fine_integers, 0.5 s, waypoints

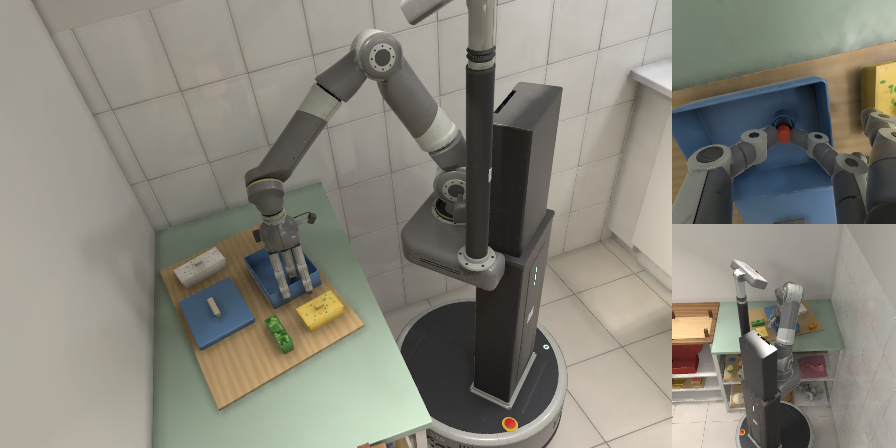R 385 362 74, 0 0 -100, -77 63 0, 11, tips 0 -19 175, 30 97 176, 0 16 177, -30 97 176. Base. Camera -412 986 1019, 53 -56 -64, -80 -58 -16
38525,36232,7387,13425,-28357,30,1122,0,-1862,17480,3034,9716,17576,0,1590,17723,-3034,9716,17576,0,0,0

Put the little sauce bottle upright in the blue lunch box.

38525,36232,6787,13443,-28367,26,0,0,-1156,17264,3034,9677,17595,0,312,17218,-3034,9677,17595,32,0,-2
